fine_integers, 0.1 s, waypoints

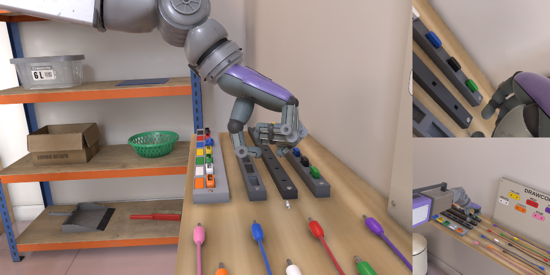R 727 186 54, 5 -27 -96, 98 22 -1, 5, tips 18 31 104, 18 65 105, 7 36 86, -9 31 78, -18 32 70. Base. Camera 740 -242 212, -22 94 -28, 98 21 -5
72670,18622,5351,18233,22848,-2635,466,1787,3086,10414,1783,6502,10519,654,3603,8633,-862,3132,7823,-1821,3186,7018,0,0,0

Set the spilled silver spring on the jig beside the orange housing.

76509,13260,5359,19597,24590,-59,428,1787,3080,10415,1768,6474,10511,652,3620,8636,-877,3130,7701,-1780,3253,6977,-80,-12,0
